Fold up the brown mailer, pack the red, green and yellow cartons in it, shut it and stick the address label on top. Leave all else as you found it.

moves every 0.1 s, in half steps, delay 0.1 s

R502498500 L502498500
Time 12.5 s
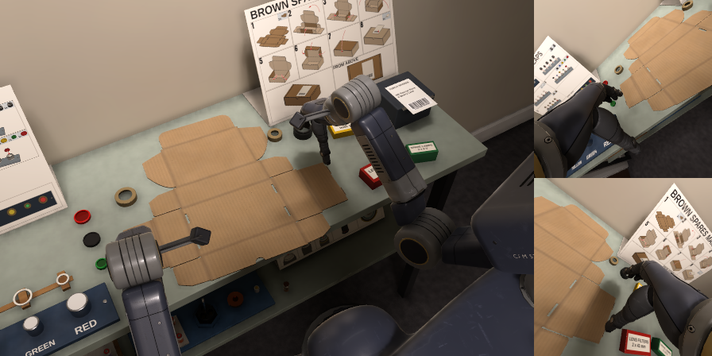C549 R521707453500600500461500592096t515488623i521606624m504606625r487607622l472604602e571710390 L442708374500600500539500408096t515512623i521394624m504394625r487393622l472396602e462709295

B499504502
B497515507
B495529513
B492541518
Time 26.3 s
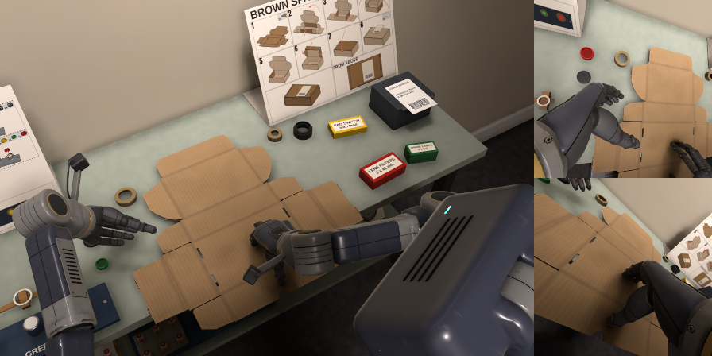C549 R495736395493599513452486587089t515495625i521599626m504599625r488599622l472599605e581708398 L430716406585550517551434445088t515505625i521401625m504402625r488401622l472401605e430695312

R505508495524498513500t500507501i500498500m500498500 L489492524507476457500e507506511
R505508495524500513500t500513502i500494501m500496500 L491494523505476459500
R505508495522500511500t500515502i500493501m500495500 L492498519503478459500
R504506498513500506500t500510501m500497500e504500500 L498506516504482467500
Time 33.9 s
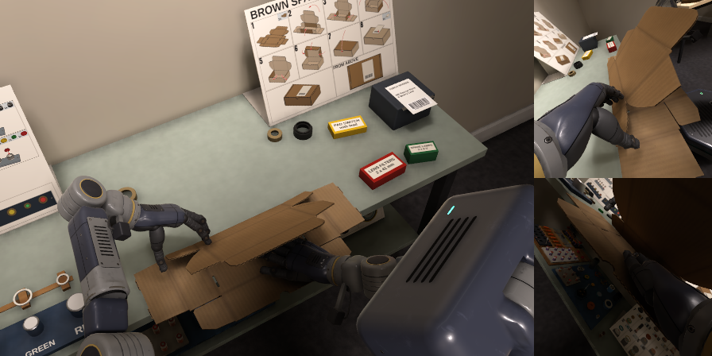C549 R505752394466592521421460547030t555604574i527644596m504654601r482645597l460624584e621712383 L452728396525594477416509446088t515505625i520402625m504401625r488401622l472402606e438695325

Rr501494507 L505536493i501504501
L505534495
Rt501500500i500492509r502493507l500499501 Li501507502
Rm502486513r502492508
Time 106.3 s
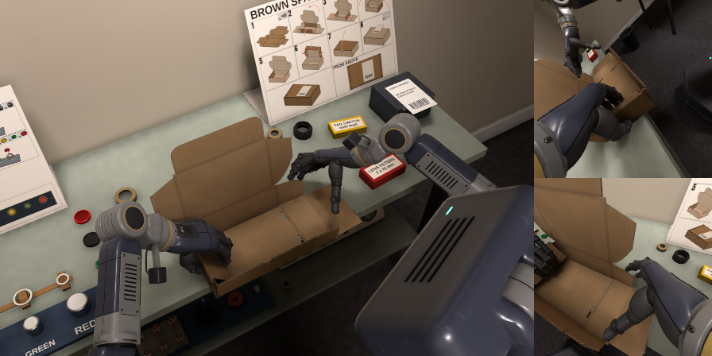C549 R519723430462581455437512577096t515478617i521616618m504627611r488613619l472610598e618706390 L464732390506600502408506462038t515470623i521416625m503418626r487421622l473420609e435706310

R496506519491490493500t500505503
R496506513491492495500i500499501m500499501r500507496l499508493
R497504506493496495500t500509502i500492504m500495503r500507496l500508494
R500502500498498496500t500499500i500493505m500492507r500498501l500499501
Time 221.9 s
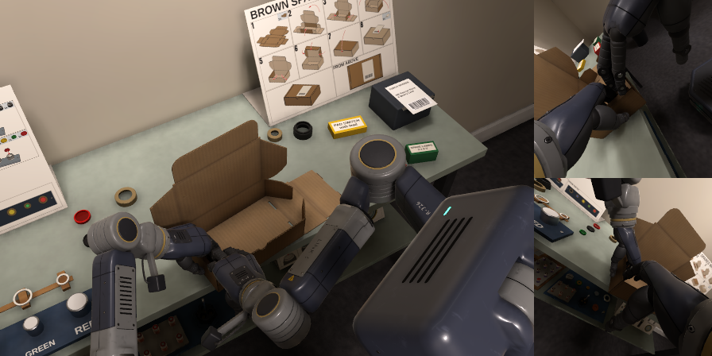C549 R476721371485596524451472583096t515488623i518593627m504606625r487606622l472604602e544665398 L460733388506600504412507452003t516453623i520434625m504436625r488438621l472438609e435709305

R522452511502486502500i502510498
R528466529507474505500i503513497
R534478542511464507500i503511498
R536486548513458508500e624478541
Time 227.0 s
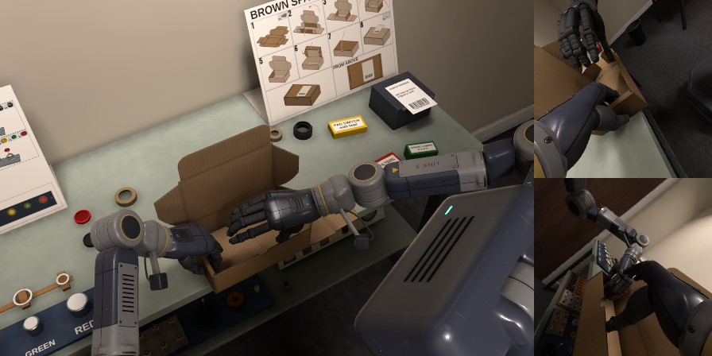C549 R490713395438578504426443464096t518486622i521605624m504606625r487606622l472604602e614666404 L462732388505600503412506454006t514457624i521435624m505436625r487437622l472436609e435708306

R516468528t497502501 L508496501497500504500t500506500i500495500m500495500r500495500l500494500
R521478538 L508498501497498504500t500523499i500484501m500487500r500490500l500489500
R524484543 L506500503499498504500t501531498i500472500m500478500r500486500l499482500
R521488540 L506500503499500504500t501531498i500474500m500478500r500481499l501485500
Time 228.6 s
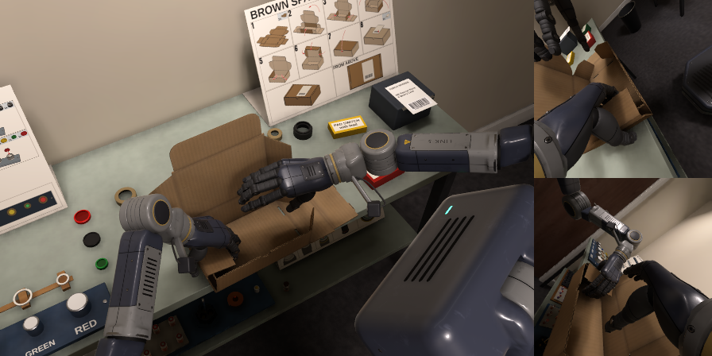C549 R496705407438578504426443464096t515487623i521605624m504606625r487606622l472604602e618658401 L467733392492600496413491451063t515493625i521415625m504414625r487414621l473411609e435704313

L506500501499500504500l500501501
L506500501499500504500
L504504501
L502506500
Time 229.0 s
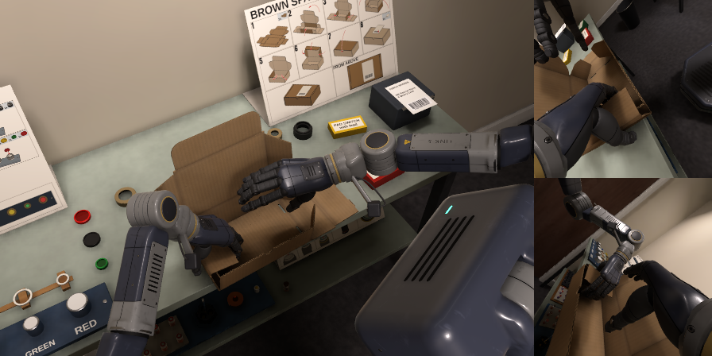C549 R496705407438578504426443464096t515487623i521605624m504606625r487606622l472604602e618658401 L468733392489599493414487452063t515492624i521415625m504414625r487414621l473411609e436703315

L502504498500498502500l500503500
hold
Lt500498500l499500500
Ll499498499
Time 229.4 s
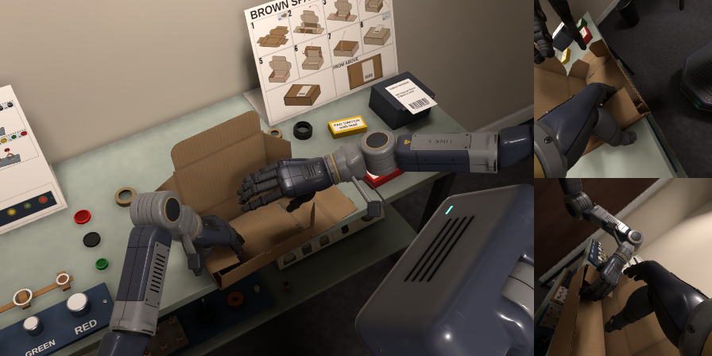C549 R496705407438578504426443464096t515487623i521605624m504606625r487606622l472604602e618658401 L468734392488599493414486451063t515492624i521415625m504414625r487414621l473414609e436704315

Ll499498499
hold
R500500498 L500500498l500499500
R498500496 Ll500500501
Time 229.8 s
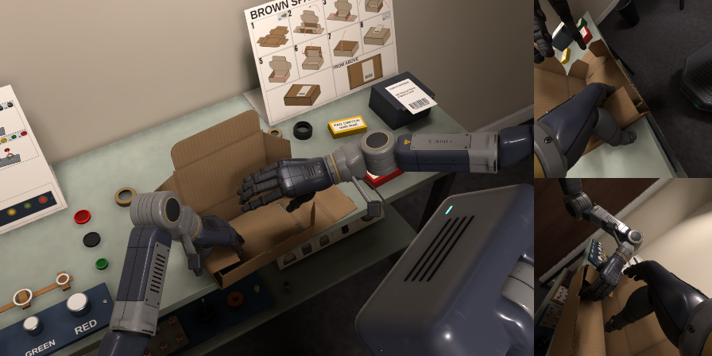C549 R496705407438578504426443464096t515487623i521605624m504606625r487606622l472604602e618658401 L468734392488599493414486451062t515492624i521415625m504414625r487414621l472412609e436704315

hold
hold
Ll500500499
Re498512502 Ll500499500
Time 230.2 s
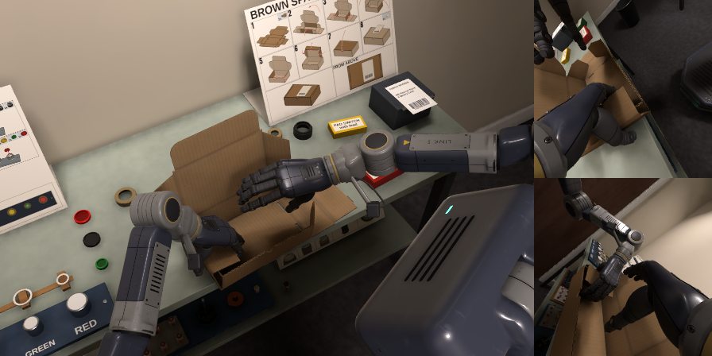C549 R495706407438578504426443464096t515487623i521605624m504606625r487606622l472604602e618658401 L468734392488599493414486451062t515492624i521415625m504414625r487414621l472411609e436704315

Re502526502 Ll500501500
Re508530499
Re504536500
Re506538499
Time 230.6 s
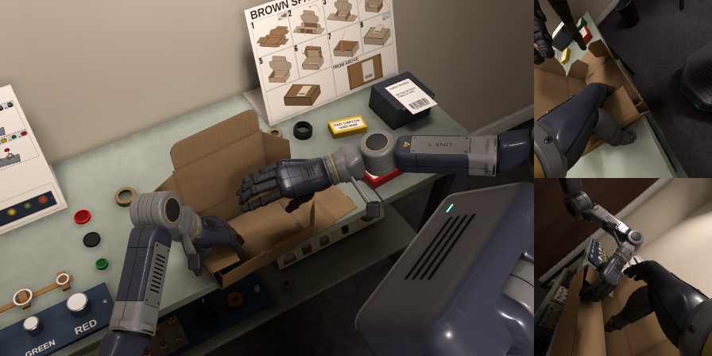C549 R496706407438578504426443464096t515487623i521605624m504606625r487606622l472604602e620665401 L468734392488599494414486451062t515491624i521415625m504414625r487414621l472412609e436704315

R506498501498502500500t500498499i500504498m500504498r500504498l500504497e507538495 Lt500500499
R536502512483512496500t500489495i500513493m500512493r500511493l500508494e532522482 Lt500500499
R571504523467524494500t501483490i500520486m500515489r500520486l498516486e558496464 Lt500501500
R590504529459530493500t501479485i500519485m500516488r501516489l496519483e567484455
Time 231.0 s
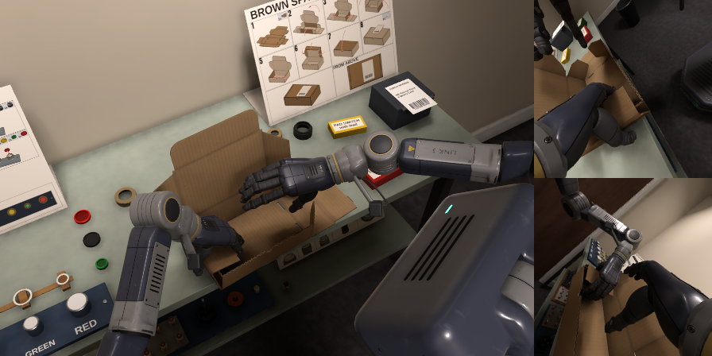C549 R501706409439579501423442474096t515481620i521613620m504614621r487614618l473608600e627668397 L468734392488599493414486451062t515491624i521415625m504414625r487414621l472412609e436704315

R591504531457530491500t498487489m500511491
R576508531455530492500t499494494i500506495m500509494r500507494l498508491
R560512531457530491500t499498497 Lt500499500
R544516533457530491500m500503498
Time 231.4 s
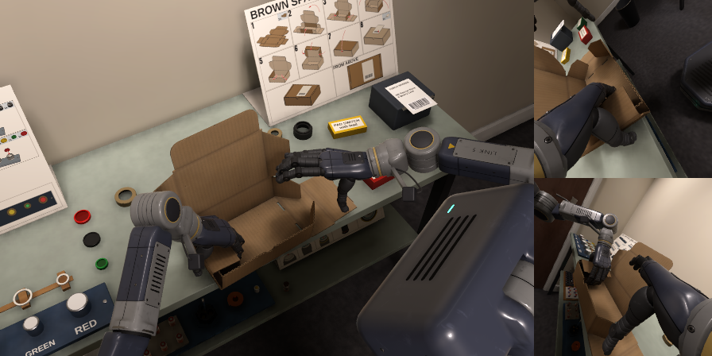C549 R519708416443581488418444513096t515465608i521629607m504629610r488629606l469624585e638663387 L468734392488599493414486451063t515493624i521415625m504414625r487414621l472412609e436703315

R532520532457530491500r500501499
R524520529457530491500
R520520530459530491500
R518522530459530491500
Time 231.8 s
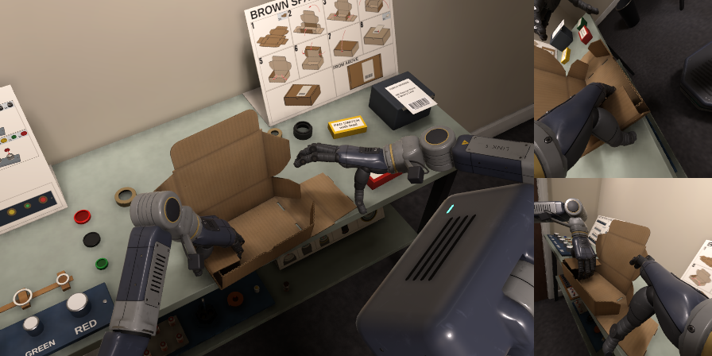C549 R527712423443578474422460549096t515464606i521630607m504630608r488631604l469625583e638657387 L468734392488599493414486451063t515492624i521415625m504414625r487414621l472412609e436703315

R518522530459530491500
R517522526459530491500 Lt500499501
R515522526461528493500e479478513
R503522522467524494500e478494517
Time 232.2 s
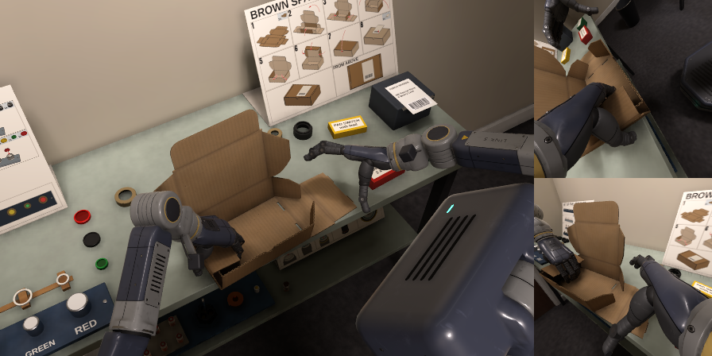C549 R530717428441572464433482572096t515464606i521630607m504630608r488631604l469625583e635651389 L468734392488599493414486451063t515492624i521415625m504414625r487414621l472412609e436703315

R488524514475518495500e476504521
R468526504485510496500e469514528 Lt500497500i500502500r500506500l500506500
R449526496 Lt500491499i500506500m500502500
R442526491 Lt501484499i500509500m500504500l500504500
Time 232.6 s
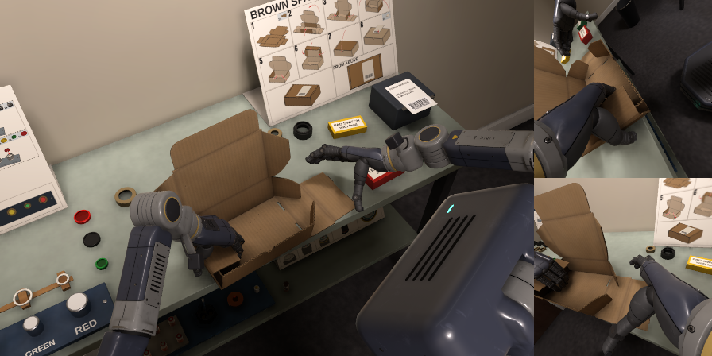C549 R526723432438567458444500583096t515464606i521630607m504630608r488631604l469625583e627653395 L468734392488599493414486451062t515492625i521415625m504414625r487417621l473416609e436704315

R446526489500502500500 Ll499500500
R454524484 Lt500491500i500507500m500505500r500502500
R463520478 Lt499498500i500505500r500505500
R469518478 Lt499500500i500503500m500501500
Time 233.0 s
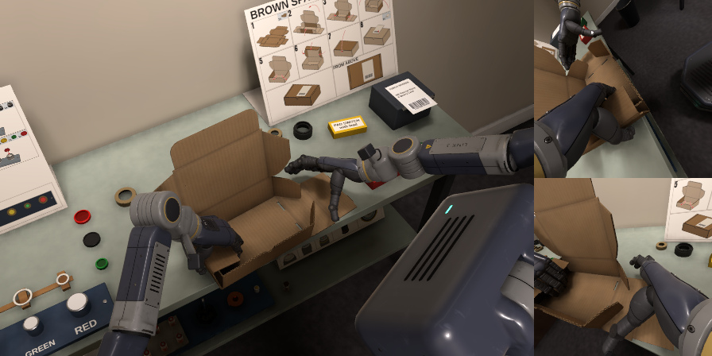C549 R514729429438566458444501583096t515464606i521630607m504630608r488631604l469625583e621657400 L468734392488599493414486451049t515484624i521420625m505419625r487420621l472417609e436704315

R469516478 Lt500501500i500502500l501500500
R473512479 Lt500501500i500501500
R477508481 Lt500501500
R478506483 Lm499499500
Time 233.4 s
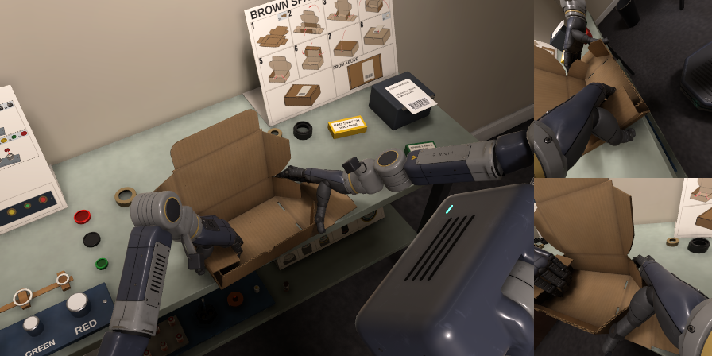C549 R509732425438566458444500583096t515464606i521630607m504630608r488631604l469625583e618660401 L468734392488599493414486451052t515487624i521420625m505419625r487424621l473417609e436704315

R478504483 Li500500501l499500500
R486502488t501500500 Lt500500501
hold
Lt501499500
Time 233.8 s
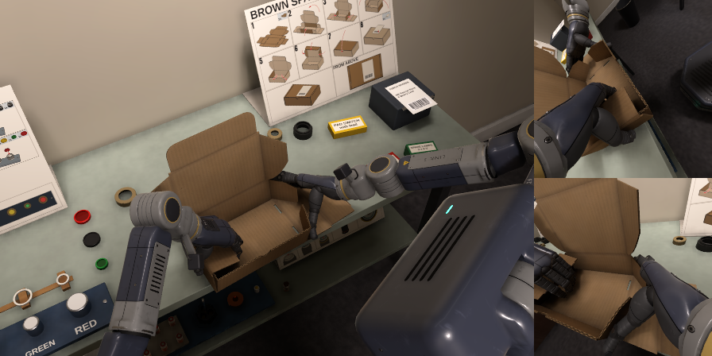C549 R505733423438567458445500583096t515463606i520631606m504630608r488631604l469625583e616661403 L468734392488599493414486451056t515490624i521419626m504419625r487424621l473417609e436704315

Ri501498501 Li500501499
Rt500504503m500497503r500496503l501497504
R498498496t500511509i501499501m500488510r500488510l503490511 L504500500500502498500t500499500i499500500
Rt500512510m500488510r500488510l502490511 L506498501501504496500t499502501i500499501m500499500r500499500l500499500
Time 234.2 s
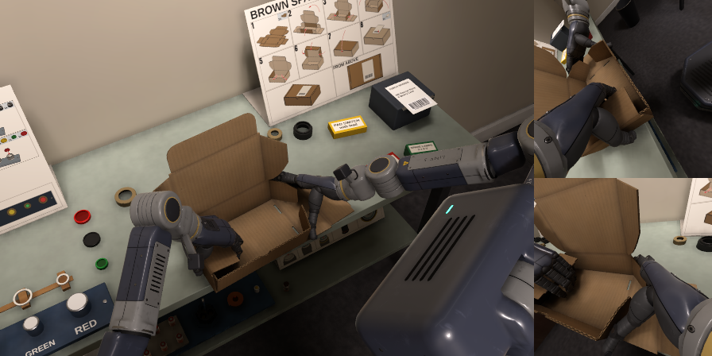C549 R505733423438566458444500583096t515464607i521630606m504629610r488629606l470624585e616661403 L468734392488599493414486451057t515491624i521419625m504419625r487424621l472417609e436704315

R498496496t501511509i500499501m500494504r500495504l501495505 L506494501505502491500t499503501i500497501m500498500r500498500l500498500
R495496495t502505504i500498501m500499499l500501499 L506490503508500487500t499503500i501496500m500496500r500496500l500498500
R493496493t502500499i500496503m500498499l500502498 L506486503510500481500t500502500i500495500m500495500r500495500l501498500
Rm501497500 L504482503513500476500t500505500i500490500m500490500r500484500l500492499e500512486
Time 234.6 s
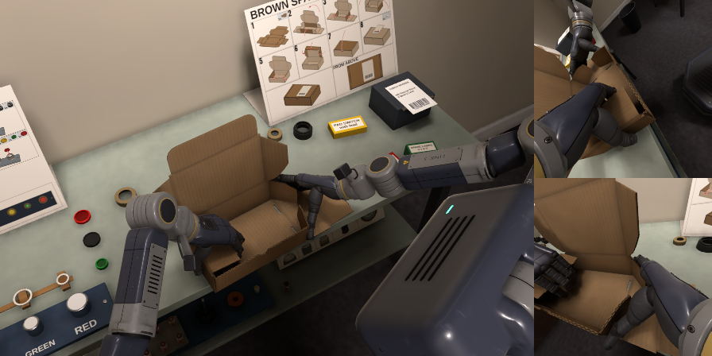C549 R505733423438567458444500583096t513469612i521630607m504624615r488621613l472616594e615660403 L469733393494600497413493452066t514497625i521416626m504417625r487422621l472415609e436705314

Rt503503500i501495504m501495502r500498501l500499500 L500480502515500474500t501504500l500493499
R497496494t502505503 L498476500517500472500i500495499r500490500
Rt500504503i501497502 L494476501518500467500l500497499
Ri500499500 L490476499518500467500t499496501
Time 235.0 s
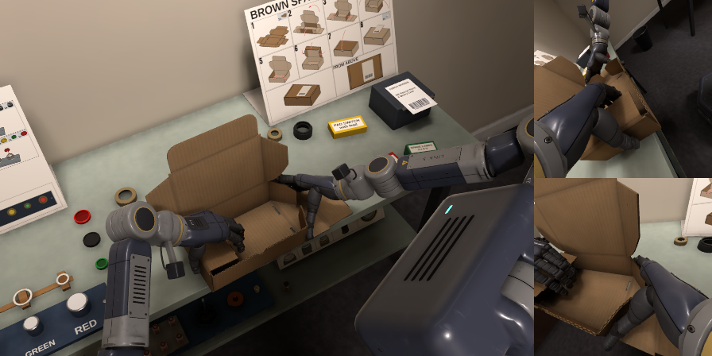C549 R504732422438567458444500583096t514469611i521627609m504622615r488620613l473614595e615660403 L470728394517598509414519453085t516506624i521407626m504407625r487407621l472407608e438711308

Rr500500501 L490478497516500470500t499494501
Rm501497502 L492482497517500472500t499493501
L494486499513500478500t499492501
L496490499508500485500t499491501
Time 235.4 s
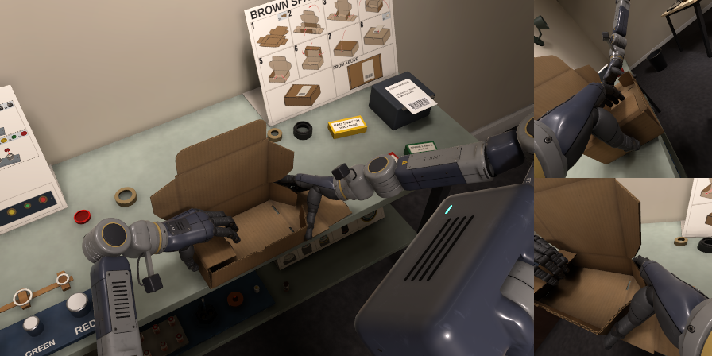C549 R504732422438567458445500583096t513470612i521627609m504622615r488620614l473613596e615660403 L468724394536591520420541456085t516507623i521407625m504407625r487406622l472405607e440715306

L498494498505500491500t499490501
Rm501496502 Lt499490502
Lt498490502
Ri501500501 L504498500t498489502
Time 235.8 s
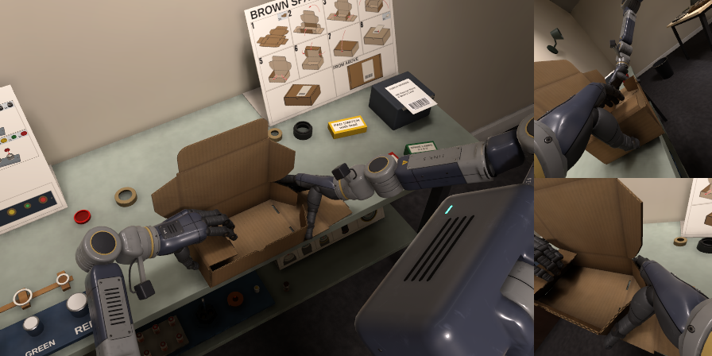C549 R504732422438567459445500583096t513470612i520627609m504622616r488620614l473613596e615660403 L468723394542588523423548458083t516505624i521407625m503407625r487406622l472405607e441717305

Rl499502498 L504498500502500498500t498494501i500503500m500503500r500503500l500503501
R497500494500498500500t500501500i500499500m500499500l500501499 L496504497507502489500t499493501m501502500r500506500l500506502
Rt500499499i500500499m500501499r500501500 L487512494513504478500t500490501i500505500r500506500
Rt500498498m500502498r500502498l500503498 L485518492516504470500
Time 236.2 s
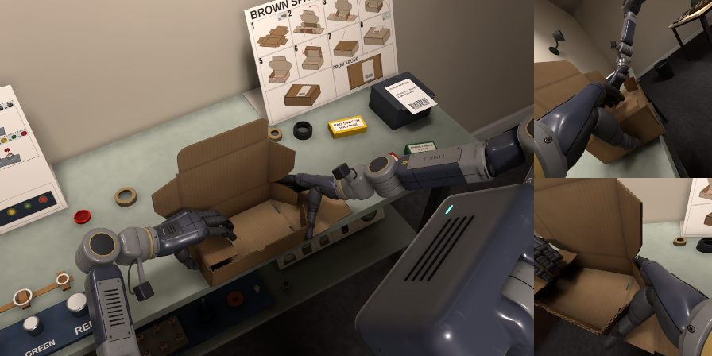C549 R504732422438567459445500583096t513470611i521627609m503623615r488620614l473612596e615660403 L467723394547585525426553460080t516504624i521409625m504409625r487411621l473409609e443719304

R495500493500500500500t501497497m501503498r500504497l500504496 L485516490516502468500t500491501i500503501m500502500r500503500l500502500
R491500493500502500500t501497497m501503497r500504497l500504496 L491510493511502478500t500492500i500503500m500503500r500503500l500502500
R489502491500504500500m500502498 L498502496i500502500l500502500
R489502489t503500500i500499501m500501499
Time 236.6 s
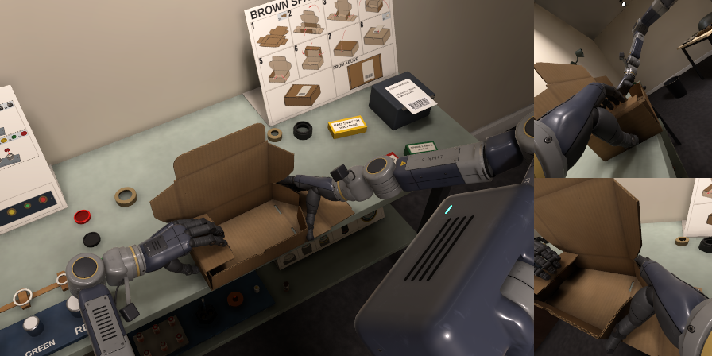C549 R503733422438567459445500583096t511466608i521628608m503626613r488623611l472616593e614660403 L464726393561572532436569467072t515499625i521413626m504410625r487414621l473412609e446722303

R487502490500504500500l501500500 Lt500498500i500496500m500499500r500494500l500496499
R489502491t505502502 Lt500497500l500495499
R489502491500504500500l501500500
R491502493t506503503 Lt501493501
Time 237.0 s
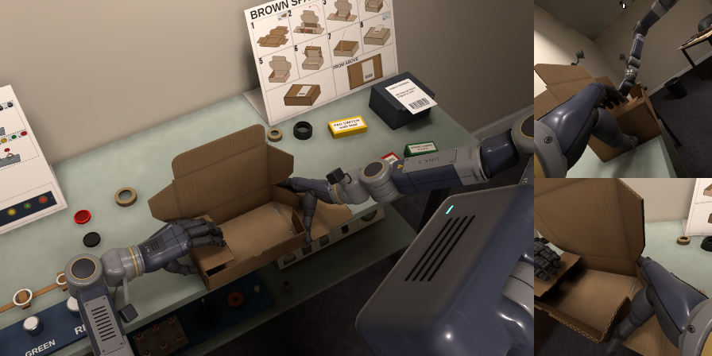C549 R502733421438567460446500584096t510464606i520628608m503627612r488625611l472616593e613660404 L464726393561572532436569467075t514501624i521411625m504411625r487410622l473409608e445722303

Rl501501499 Lt502492501l500499500
Rt507504503
Rt507504504i500498501 Lt503490501
Rt508505505i501501499m501496503r500494503l500498502 Lt503489501
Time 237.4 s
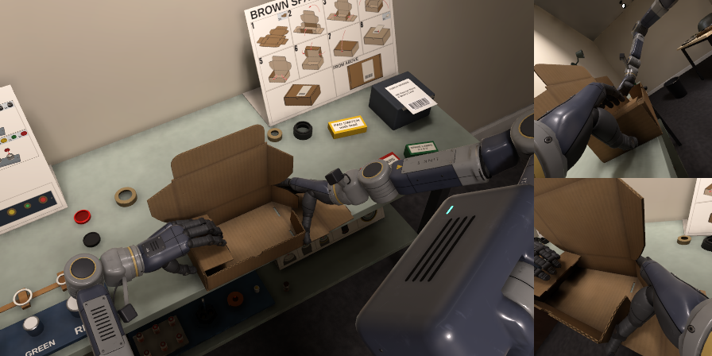C549 R501733420438567460446500584096t511463605i520628608m503627612r488625611l472617592e613660404 L464726393561573532435569467076t513502624i521410625m504410625r487409621l473407608e445721303

R495500495t505511510i501502499m501489508r500493505l500497503 Lt503488501
R495498495t504512510m500494504l500496503 Lt504487501
R496498497t504513510m500495504r500496503
R496498497t505509508i500499501m500499500r500501499l500502498 Lt504486501
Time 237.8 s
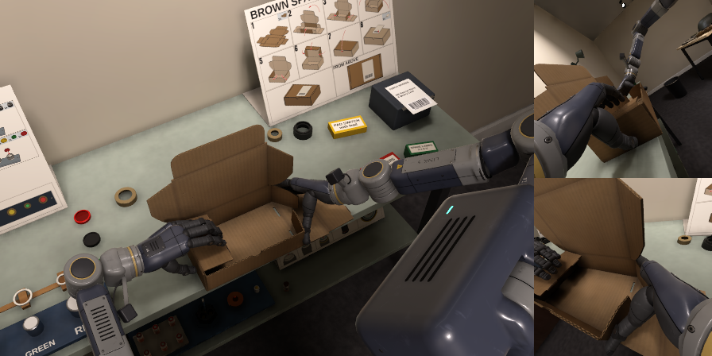C549 R502733420438567459446501584096t511466609i521629607m504620617r488619615l472614595e613660404 L464726393561573532435569467076t513501624i521410625m504410625r487409621l473407608e445721303

Rt505504502i500497503m500497501 Lt504485501
R496498497i500497502r500500499 Lt505485501
R496498499t506500498m500495501 Lt505484501
Rr500499500 Lt505483501
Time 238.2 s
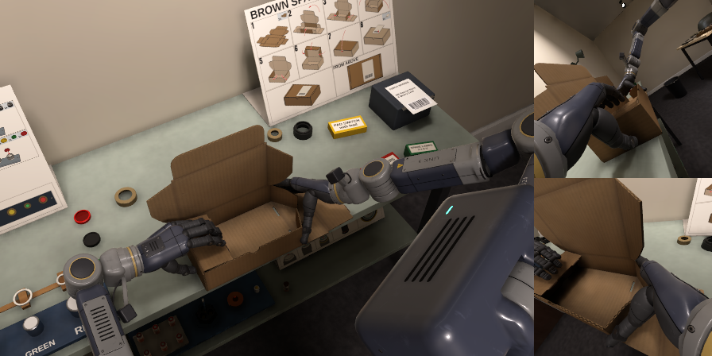C549 R502733420438567459446501584096t510470612i521629608m504621617r487619614l472616593e613660404 L464726393561573532435569467074t515500624i521410625m504410625r487409621l473407608e445721303

Ri500499500m500497501
Rt507505504m501500500 Lt503485500
Rt506507505 Lt502485500
R495498495t506508506i500499501m500499500
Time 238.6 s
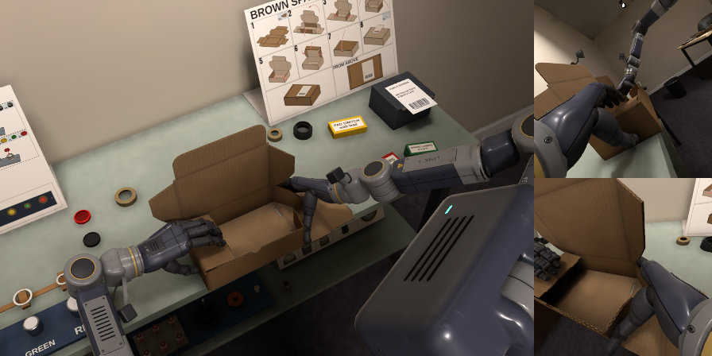C549 R502733421438567460446500584096t509466608i521627609m504618618r487619614l472616593e613660404 L464726393561573532435569467072t516497624i521410625m504410625r487409621l473407608e445721303

Rt506506504i500500501m500499500 Lt501491500i500503500m500503500r500504500l500503501
L506500499503500494500t500497500i500505500m500505500r500505500l500505501
Rt507504503 L502500498505500489500t500499500i500505500r500505500
Rt506505504 L502502498501502496500i500505500m500505500r500505500l500505500e496496500
